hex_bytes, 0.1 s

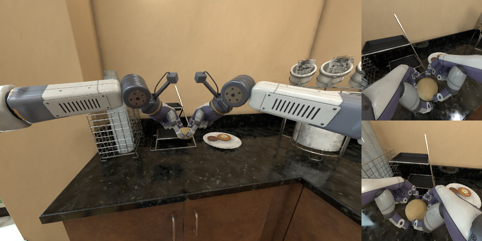R 31 171 432, -56 83 1, 2 0 100, 34, tips 15 12 125, 15 79 125, 6 45 66, -10 42 59, -21 41 54. L 3 172 430, 56 83 -1, -2 0 -100, 47, tips 15 -4 125, 15 -89 126, 6 -43 74, -10 -40 66, -21 -39 59. Base. Head 14 17. Camera 1231, 0 29 96, 100 0 0

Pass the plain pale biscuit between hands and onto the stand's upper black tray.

800800800800800800CC18008008008008008008008008008008008008008008008087FA8068008008007E7800800800800800800800800800800800800800800800800800800800800
